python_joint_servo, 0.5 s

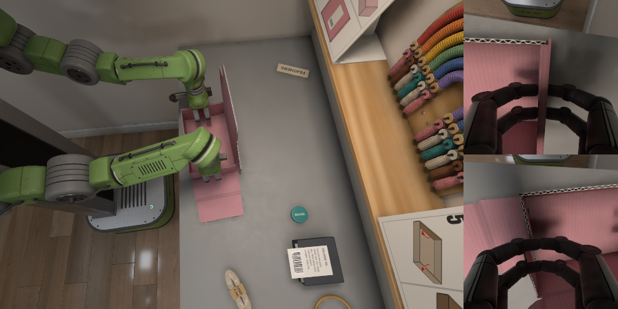R joints -5 -4 71 34 51 -123 -40, 545 -125 60, 2 14 -99, 2 99 14, 0, tips 18 -6 129, 18 4 130, -18 5 130, -18 -5 130. L joints -13 -5 69 35 42 -122 -32, 529 98 35, 1 0 -100, -6 100 0, 5, tips 18 12 128, 18 -9 126, -18 -10 127, -18 12 127. Torso joints 660. Base. Camera 595 -369 799, 3 35 -94, 99 -14 -2
right.servo_j([-0.081, -0.077, 1.244, 0.598, 0.886, -2.155, -0.690])
right.gripper.move(0.000)
right.move_thumb(0.018, -0.006, 0.129)
right.move_index(0.018, 0.004, 0.130)
right.move_middle(-0.018, 0.005, 0.130)
right.move_ring(-0.018, -0.005, 0.130)
left.servo_j([-0.221, -0.093, 1.199, 0.617, 0.729, -2.124, -0.560])
left.gripper.move(0.005)
left.move_thumb(0.018, 0.012, 0.128)
left.move_index(0.018, -0.009, 0.126)
left.move_middle(-0.018, -0.010, 0.127)
left.move_ring(-0.018, 0.012, 0.127)
torso.move(0.660)
base.move(0.000, 0.000, 0.000)

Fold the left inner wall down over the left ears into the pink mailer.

right.servo_j([-0.078, -0.065, 1.227, 0.589, 0.886, -2.148, -0.699])
right.move_thumb(0.018, 0.007, 0.120)
right.move_index(0.018, -0.016, 0.114)
right.move_middle(-0.018, -0.018, 0.113)
right.move_ring(-0.018, 0.016, 0.113)
left.servo_j([-0.223, -0.067, 1.142, 0.607, 0.702, -2.071, -0.587])
left.gripper.move(0.000)
left.move_thumb(0.018, 0.004, 0.123)
left.move_index(0.018, 0.002, 0.120)
left.move_middle(-0.018, 0.002, 0.120)
left.move_ring(-0.018, -0.002, 0.119)
torso.move(0.659)
